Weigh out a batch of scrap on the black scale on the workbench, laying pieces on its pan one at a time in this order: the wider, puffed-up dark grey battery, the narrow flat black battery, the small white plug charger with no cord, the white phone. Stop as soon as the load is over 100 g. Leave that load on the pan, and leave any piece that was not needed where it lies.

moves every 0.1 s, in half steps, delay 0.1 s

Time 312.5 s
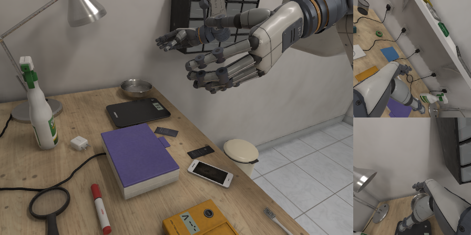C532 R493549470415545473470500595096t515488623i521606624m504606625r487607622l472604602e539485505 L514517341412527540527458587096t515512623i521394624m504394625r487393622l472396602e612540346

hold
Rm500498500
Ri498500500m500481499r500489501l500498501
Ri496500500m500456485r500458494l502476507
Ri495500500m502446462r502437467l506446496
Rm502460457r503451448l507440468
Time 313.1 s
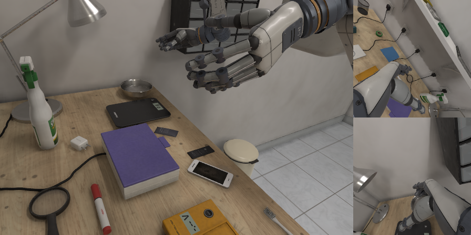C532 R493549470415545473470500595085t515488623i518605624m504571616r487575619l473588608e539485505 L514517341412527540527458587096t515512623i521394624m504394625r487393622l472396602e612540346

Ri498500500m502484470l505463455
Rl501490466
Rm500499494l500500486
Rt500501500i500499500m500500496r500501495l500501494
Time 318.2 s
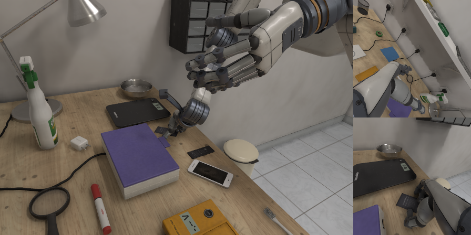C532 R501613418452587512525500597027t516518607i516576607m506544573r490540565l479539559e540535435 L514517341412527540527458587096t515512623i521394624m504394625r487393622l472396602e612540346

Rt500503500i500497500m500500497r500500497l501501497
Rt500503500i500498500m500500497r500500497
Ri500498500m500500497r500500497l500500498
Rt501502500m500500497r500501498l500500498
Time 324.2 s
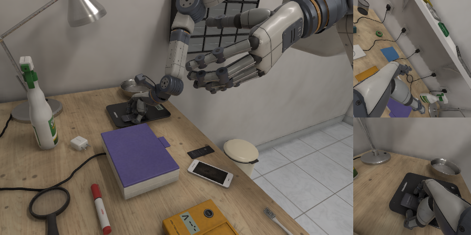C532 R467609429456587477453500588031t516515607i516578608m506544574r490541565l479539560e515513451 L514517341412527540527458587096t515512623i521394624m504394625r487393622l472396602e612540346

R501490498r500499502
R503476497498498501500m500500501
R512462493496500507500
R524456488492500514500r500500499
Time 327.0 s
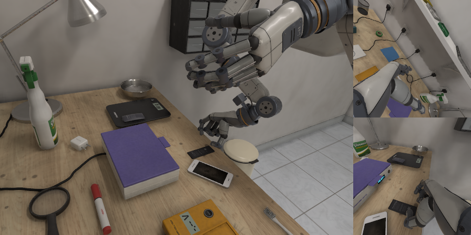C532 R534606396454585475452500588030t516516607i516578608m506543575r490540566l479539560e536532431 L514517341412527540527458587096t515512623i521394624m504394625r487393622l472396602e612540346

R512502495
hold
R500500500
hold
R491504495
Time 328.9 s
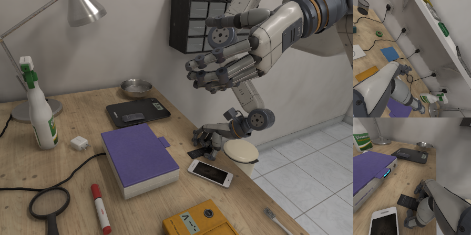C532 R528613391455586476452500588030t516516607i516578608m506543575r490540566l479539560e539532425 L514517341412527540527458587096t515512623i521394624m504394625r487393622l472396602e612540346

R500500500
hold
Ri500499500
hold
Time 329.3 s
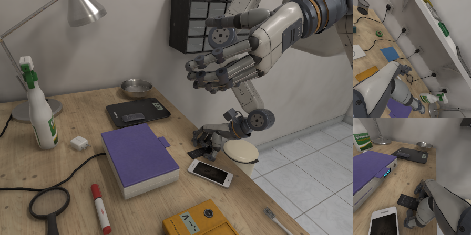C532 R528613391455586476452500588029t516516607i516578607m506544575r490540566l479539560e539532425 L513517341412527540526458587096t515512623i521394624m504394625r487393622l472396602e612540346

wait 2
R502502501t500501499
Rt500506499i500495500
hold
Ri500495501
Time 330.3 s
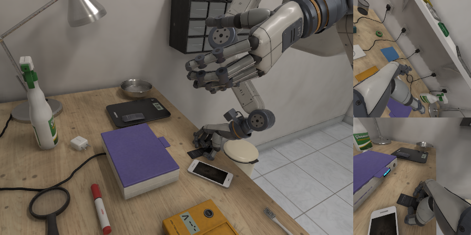C532 R528613391455586476452500588019t516523606i517569607m506543575r490540566l479539560e540532425 L514517341412527540527458587096t515512623i521394624m504394625r487393622l472396602e612540346

Ri500495500
Ri500495500
Ri501495500
Rt500499500i501495500
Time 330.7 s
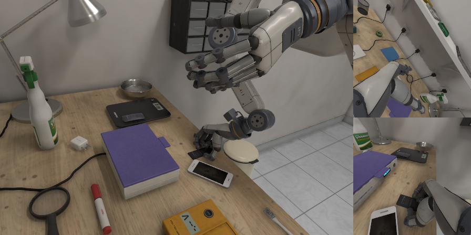C532 R528613391455586476452500588019t516519606i518564608m506543575r490540566l479539560e540532425 L514517341412527540527458587096t515512623i521394624m504394625r487393622l472396602e612540346

Ri500500499
Rt500503500i500498499m500500498r500501498l500500498
Rt500504499i500498498m500500497r500500497l500500497
Rm500500497r500500497
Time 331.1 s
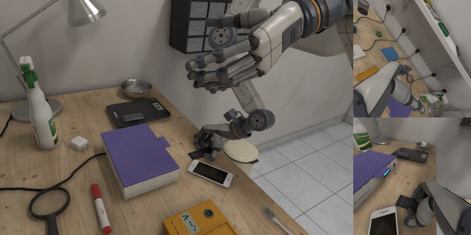C532 R528613391455586476452500588019t517518606i518562608m506543574r490540566l479539559e540532425 L514517341412527540527458587096t515512623i521394624m504394625r487393622l472396602e612540346

Ri500496498m500500497r500500497l501500497
Rt499502499i501495498m500500497r500500497
Rm500500497r500500497l500501498
Rm500500497r500500497l500501498
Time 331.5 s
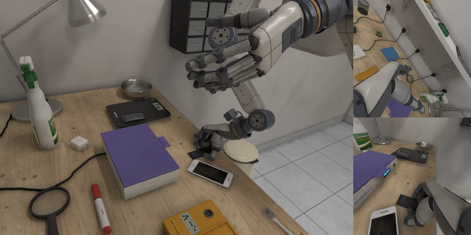C532 R528613391455586476452500588019t517520607i518563608m506544570r490540561l479539555e540532425 L514517341412527540527458587096t515512623i521394624m504394625r487393622l472396602e612540346

R500498500
R498486501499500502500m500500497r500501498l500501498
R495470505499498504500
R483458518495496509500
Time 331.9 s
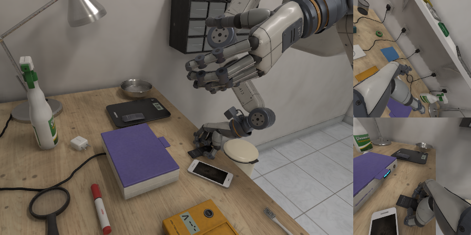C532 R528611391454586476452500588019t517520607i518563608m506544566r490540559l479541553e539532425 L514517341412527540527458587096t515512623i521394624m504394625r487393622l472396602e612540346

R466454534491494516500t499501499i500497499m500501500r499502500
R446464554488494520500i500496499l500500501
R432474567486492521500t500502499
R424484575487490519500i501495498
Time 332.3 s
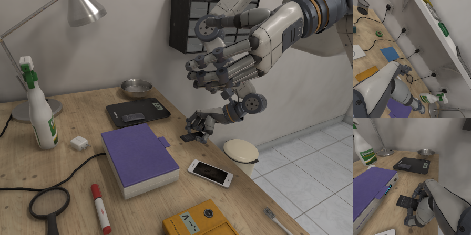C532 R519602400446578468448500586019t516520607i518563608m506544566r490542558l478541553e530528434 L514517341412527540527458587096t515512623i521394624m504394625r487393622l472396602e612540346

R423492577490490516500i501496498
R421494578493492512500t500501499m500500501r500499501
R422496576496492507500
R420498576499492502500m500499502l501499501
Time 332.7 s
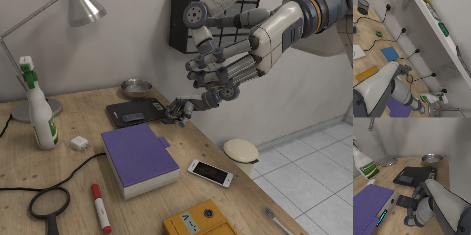C532 R502600417441569458442500582019t517520607i518563608m506545566r490542559l478541553e521522450 L514517341412527540527458587096t515512623i521394624m504394625r487393622l472396602e612540346

R419500578503492497500r500500501
R417500579506490493500e485454571
R420502576509490488500e491454564
R420504574514492485500
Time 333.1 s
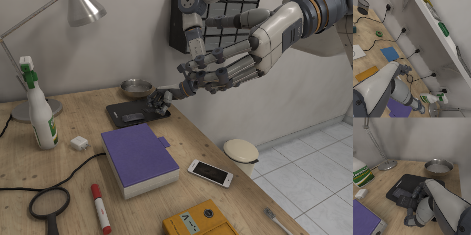C532 R484601434447572456436500577019t517520607i518563608m506544568r490541560l479540554e516512464 L514517341412527540527458587096t515512623i521394624m504394625r487393622l472396602e612541346

R423506570515492483500t499502499m500501499r500500499l500501499
R435510557515492483500i501495498m500501498r500501498
R446514548514494485500t500503499
R462520533509496490500m500500498r500501498l500500499
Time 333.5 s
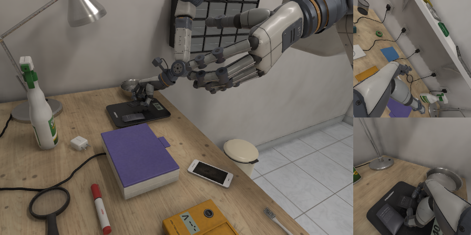C532 R469603448459583462432500573019t516520607i518563608m506545566r490542559l478541553e515504471 L514517341412527540527458587096t515512623i521394624m504394625r487393622l472396602e612540346

R478524519505498495500
R492518508
hold
hold
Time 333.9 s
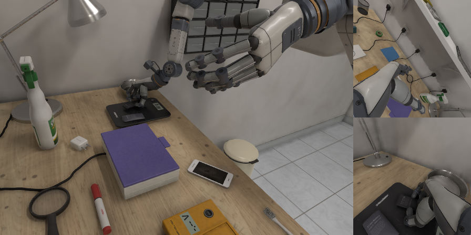C532 R465607453462585464431500572019t517520607i518563609m506544565r490543558l478541553e515505470 L513517341412527540526458587096t515512623i521394624m504394625r487393622l472396602e612540346

R501500498501500498500
hold
hold
hold
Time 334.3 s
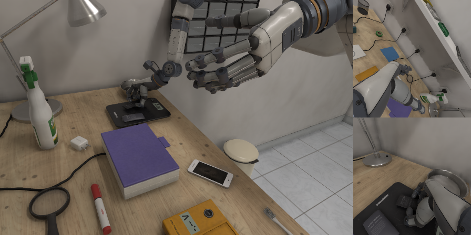C532 R465607452463586464431500572019t517520607i518563609m506544565r490542558l478541553e514505469 L514517341412527540527458587096t515512623i521394624m504394625r487393622l472396602e612540346

R502504501
R502510501
R500512500
R498510501
R500510500
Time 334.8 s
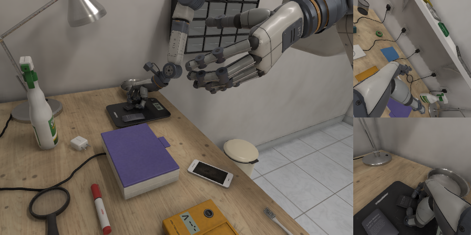C532 R465609452463586464431500572019t517520607i518563609m506544565r490542558l478541553e515506469 L514517341412527540527458587096t515512623i521394624m504394625r487393622l472396602e612540346

R500500500
hold
hold
hold
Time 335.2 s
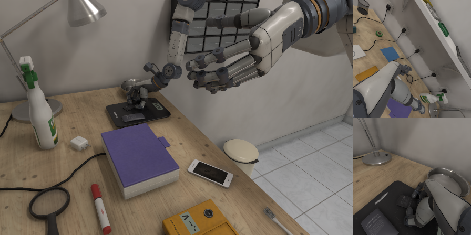C532 R465609452463586464431500572019t517520607i518564609m506544565r490542558l478541553e515507468 L514517341412527540527458587096t515512623i521394624m504394625r487393622l472396602e612540346

hold
hold
Rt498502499i500496498
Rt499501499i500498499
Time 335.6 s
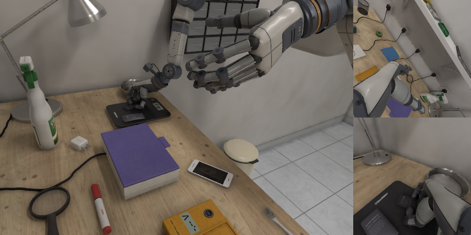C532 R465609452463586464431500572019t517520607i518564609m506544565r490542558l478541553e515507468 L514517341412527540527458587096t515512623i521394624m504394625r487393622l472396602e612540346

R502498501t500499500i500501500
Rt500497500i500503500
Rt500495501i500505500
Rt499494502i499512499m500499504r500498502l500500502
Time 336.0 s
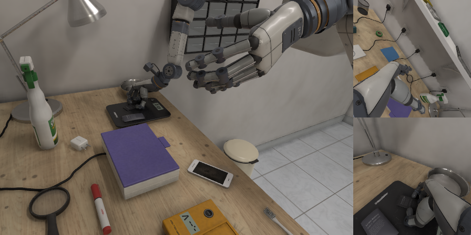C532 R465609452463586464431500572020t517519607i518565608m506544565r490542558l478541553e515507468 L514517341412527540527458587096t515512623i521394624m504394625r487393622l472396602e612540346

Rt500499499m500500506r500498504
Rt499502498i499506499m500500506r500499503l501497503
Rm500500505r500500502l501498503
Ri499500500r500500502l501499503
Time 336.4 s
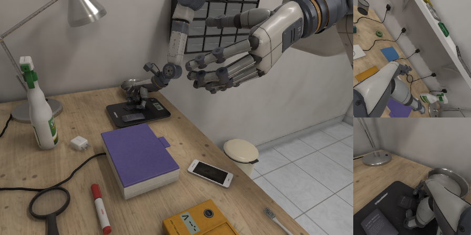C532 R465609453463586464431500572029t516516607i517576608m506544570r490541561l478540555e515507469 L514517341412527540527458587096t515512623i521394624m504394625r487393622l472396602e612540346

Rm500500502r500500502
Rr500500502l500500502
Rm500500501r500500502
Rt500498501i500502500r500500502
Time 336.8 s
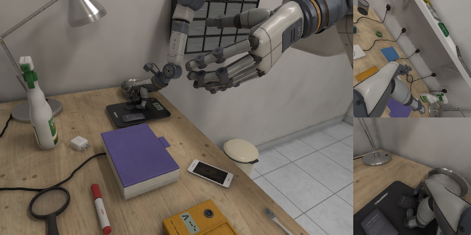C532 R465609453463586464431500572027t516518606i516576608m506544574r490541563l479539558e515507469 L514517341412527540527458587096t515512623i521394624m504394625r487393622l472396602e612540346

R497490497499498502500r500500502l500500501
R492478492497496503500
R485474486494490507500
R480474482489482511500
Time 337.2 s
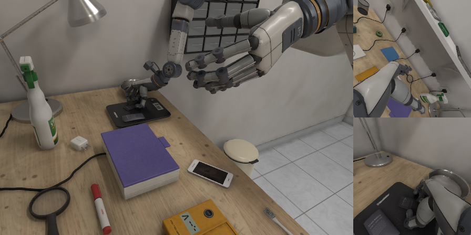C532 R465607452463585463430500571030t516516607i516578607m506544574r490541566l478539559e514505470 L514517341412527540527458587096t515512623i521394624m504394625r487393622l472396602e612540346

R477478477486476513500
R477480479484476512500e513506520
R477482479484476512500e514510516
R475484479485478510500
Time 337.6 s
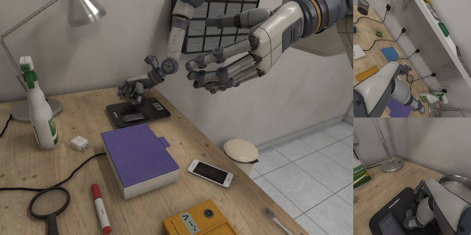C532 R460602446462577449419500559030t516516607i516578607m506544574r490541566l478539559e516505473 L514517341412527540527458587096t515512623i521394624m504394625r487393622l472396602e612540346

R475484477483478510500
R475484477483478510500
R483490485488484505500
R494496492495492503500
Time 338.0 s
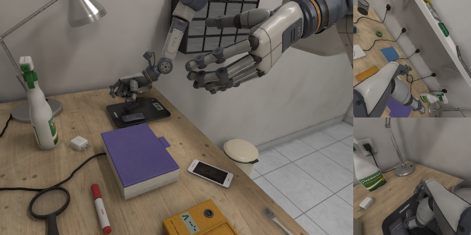C532 R454598441467567434410500544030t516516607i516578607m506544574r490541566l478539559e517507473 L514517341412527540527458587096t515512623i521394624m504394625r487393622l472396602e612540346

hold
R500500500
hold
Rt500499502i499502503
Rt501494510i498509512
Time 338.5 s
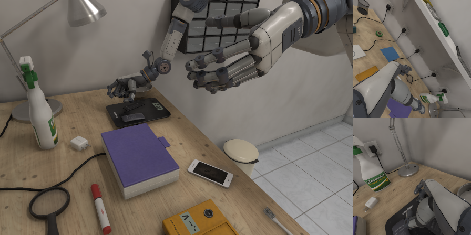C532 R454597440469565431409500541030t516516607i516578608m506544574r490541566l478539559e517508472 L514517341412527540527458587096t515512623i521394624m504394625r487393622l472396602e612540346

Rt502485515i499519516
Rt500477513i500522511
Rt500480505i501512504
Rt499488500i501507500
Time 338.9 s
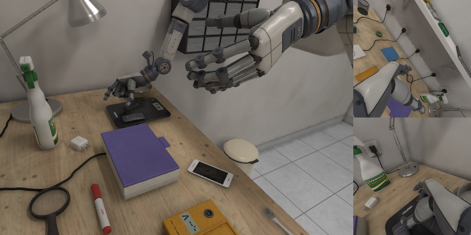C532 R454597440469565431409500541062t517496624i514602624m506544574r490541566l478539559e517508472 L514517341412527540527458587096t515512623i521394624m504394625r487393622l472396602e612540346

Rt499495499
hold
hold
hold
L500504500
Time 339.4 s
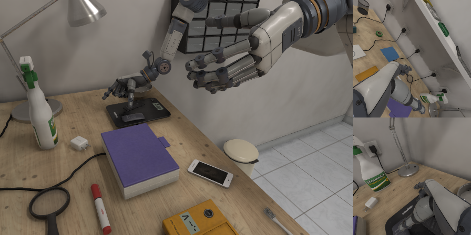C532 R454597440469565431409500541072t516488623i515606624m506544574r490541566l478539559e517508472 L514517341412527540527458587096t515512623i521394624m504394625r487393622l472396602e612540346

R500498500e497498510 L500510500e498512499
Re495500517 L500518500e496522499
Re496500522 L500524500e496528499
Re496502522 L500528500e498530499
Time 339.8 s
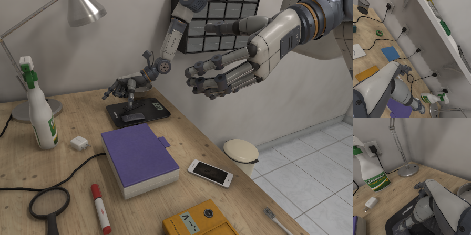C532 R454597440468566431409500541072t516488623i515606624m506544574r490541566l478539559e517508474 L514520341412527540527458587096t515512623i521394624m504394625r487393622l472396602e612543346

Re498504524 L500534500e500534500
Re500504525 L500538500e500538500
Re501506525 L500540500e500540500
Re503508526 L500538500e498540499
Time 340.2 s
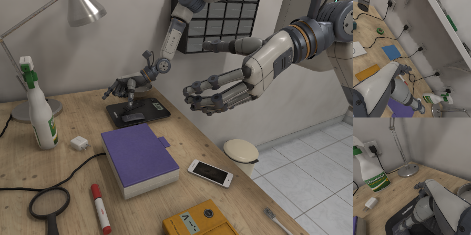C532 R454597440468566432409500542072t516488623i515606624m506544574r490541566l478539559e517509479 L514528341412527540527458587096t515512623i521394624m504394625r487393622l472396602e612550346

Re506510524 L500538500e498538499
Re506510522 L500534500e498534499
Re506510518 L500530500e500530500
R501500498e505508514 L500524500e500526500
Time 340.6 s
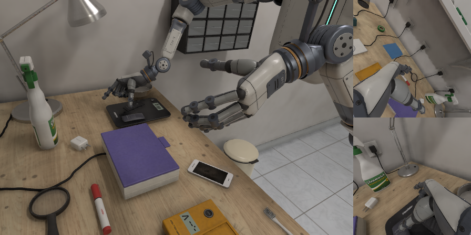C532 R453597440468566432409500542072t516488623i515606624m506544574r490541566l478539559e518511484 L514536341412527540527458587096t515512623i521394624m504394625r487393622l472396602e612558346

Re504506509 L500518500e500520500
L500512500e500512500
L500506500
hold
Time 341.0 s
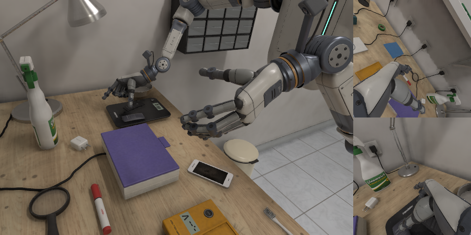C532 R454597440468566432409500542072t516488623i515606624m506544574r490541566l478539559e518512487 L514539341412527540527458587096t515512623i521394624m504394625r487393622l472396602e612563346

hold
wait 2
R490502477500498500500t500503501i500494502
R479504449500496500500t500512501i500482502
R468504427498496499500
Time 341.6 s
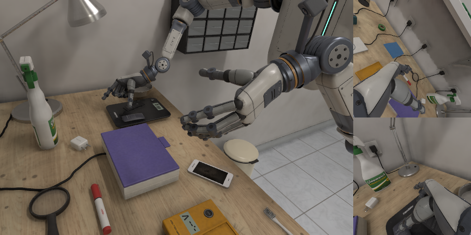C532 R453597438469566431409500541071t516488623i515605624m506544574r490541566l478539559e518513485 L514539341412527540527458587096t515512623i521394624m504394625r487393622l472396602e612563346

R465506416500496500500t500512500i500489500
R464506412500496500500t499511500
R462504409500496500500t500506500i500497500
R463504413t500501500i500501500
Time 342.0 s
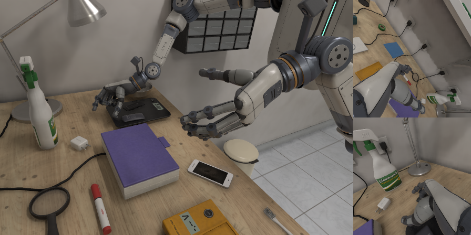C532 R445599420471565430407500538046t515504624i515587626m506544574r490541566l478539559e511517473 L514539341412527540526458587096t515512623i521394624m504394625r487393622l472396602e612563346

R467504423500498500500t500505500i500495500m500500499r500500499l501501499
R473504437500496500500t500503500i500498500m500500501r500499500l501501500
R479504453t500504500i500497500m500500499
R488502474t499500500i500501500m500500501r500500501
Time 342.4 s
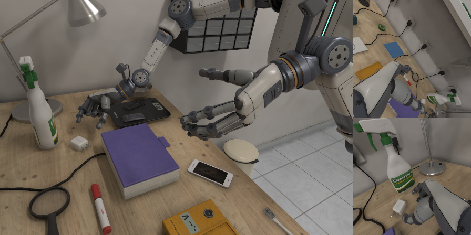C532 R438599403473565429406500535039t515509624i515584626m506544574r490540565l479539559e508521459 L513539341412527540526458587096t515512623i521394624m504394625r487393622l472396602e612563346

R496500491t500499500
R500500500t500499500
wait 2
Rm500500499
R498504493
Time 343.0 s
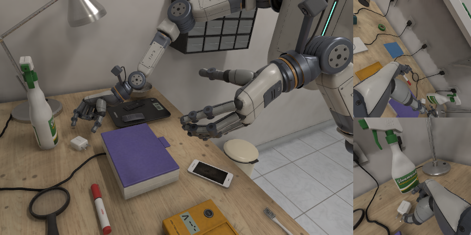C532 R436600400473565429406500535040t515509624i515584626m506544575r490540566l479540559e508522455 L514539341412527540527458587096t515512623i521394624m504394625r487393622l472396602e612563346

R493512480498500499500
R489522472496500501500
R489530472493500502500
R493532481
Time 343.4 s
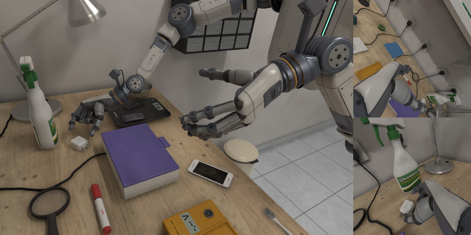C532 R435602396473564428406500535040t515509624i515584626m506544574r490540566l479540559e509526450 L514539341412527540526458587096t515512623i521394624m504394625r487393622l472396602e612563346

R496528493498502501500
R499520498
hold
hold
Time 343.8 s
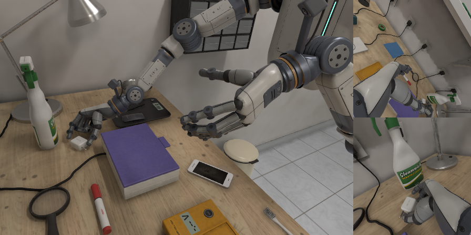C532 R434608393473562426406500535040t515509624i515584626m506544574r490540566l479540559e514535443 L514539341412527540526458587096t515512623i521394624m504394625r487393622l472396602e612563346

hold
Rt499505500i500496500
hold
hold
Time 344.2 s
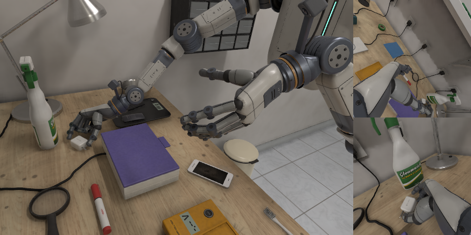C532 R434608393472562426406500535037t516510625i515582626m506544574r490540566l479540559e514535443 L514539341412527540527458587096t515512623i521394624m504394625r487393622l472396602e612563346

Rt499504500i500495500
hold
Rt499503500i500495500
Rt499504500i500494500
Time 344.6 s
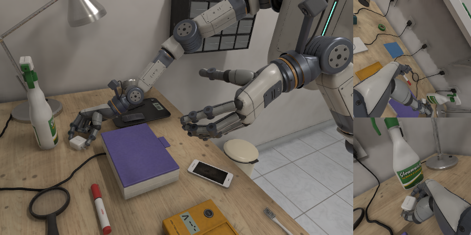C532 R434608393472562426406500535031t516514625i515577626m506544574r490540566l479540559e514535443 L514539341412527540527458587096t515512623i521394624m504394625r487393622l472396602e612563346

Rt499504500i500494500
Rt499504500i500494500
Rt499505500i500499500
Rt499504499i500495499r500500499
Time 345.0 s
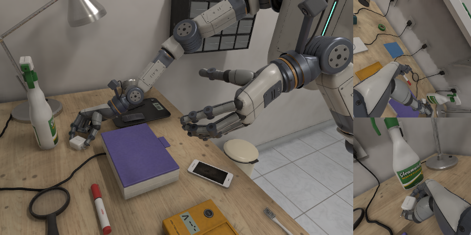C532 R434608393472562426406500535026t516517625i515573626m506544574r490540566l479540559e514535443 L514539341412527540527458587096t515512623i521394624m504394625r487393622l472396602e612563346

Rt500508499i501490498m500500498r500500498l500500498
Rt499511498i501486497m500500497r500500497
Rt499509499i501489498m500500497r500500497l500500497
Rt499506499i500493498m500500497r500500497
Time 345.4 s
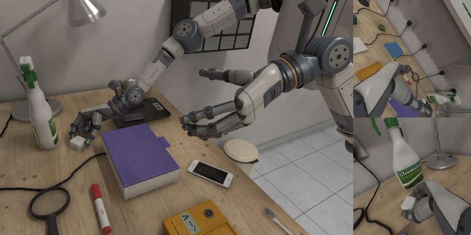C532 R434608393472562426406500535025t516518625i515571626m506544572r490540564l479540558e514535443 L514539341412527540527458587096t515512623i521394624m504394625r487393622l472396602e612563346

Rt499505499i500494499m500500497r500500497l500500498
Rm500500497r500500497l500500498
Rm500500497r500501498l500501498
Ri501494499
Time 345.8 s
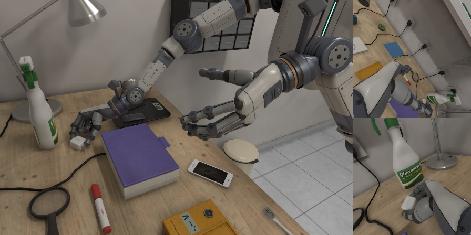C532 R434608393472562426406500535025t516517624i514572626m506544568r490540560l479540555e514535443 L514539341412527540527458587096t515512623i521394624m504394625r487393622l472396602e612563346

R502492501
R503480503
R507466512500504500500
R519458528500512500500
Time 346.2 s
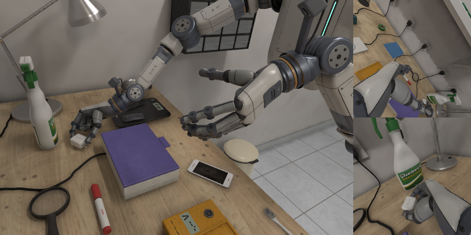C532 R434605394472562426407500536025t515517624i515572626m506544566r490541560l479541554e512532445 L513539341412527540527458587096t515512623i521394624m504394625r487393622l472396602e612563346

R535460549500520500500t501506500
R550470569500524500500t501507499i501492498r499501499
R558478578500526500500t501509499i501491498m500501499l500500499
R561484581498526499500t501510498i501491498m500501498r500501498l500501498
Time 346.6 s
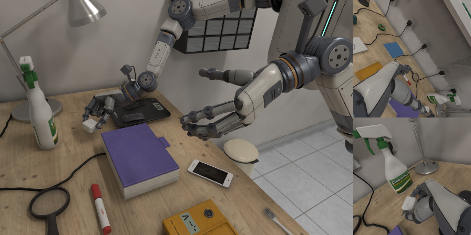C532 R443598406460562432414500551025t515517624i515571625m506544566r490541559l478541554e508521460 L513539341412527540527458587096t515512623i521394624m504394625r487393622l472396602e612563346

R564490577498526499500t501511498i501490498m500501498r500501498
R569494574500528500500t502512498i502489498m500500498r500501498l500501498
R572498571499528502500
R574502572498528501500m500500499r500501499
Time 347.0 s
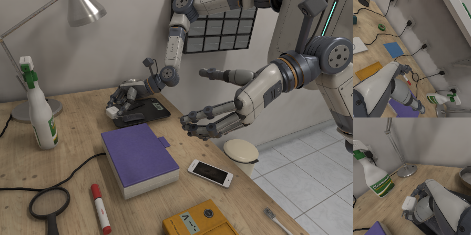C532 R457595424447563443426500568025t515518624i515571625m506545564r490543557l478542552e512517474 L514539341412527540527458587096t515512623i521394624m504394625r487393622l472396602e612563346

R573504567498528501500e516502527
R572506563499526502500
R567508557500524500500
R555512548498522499500
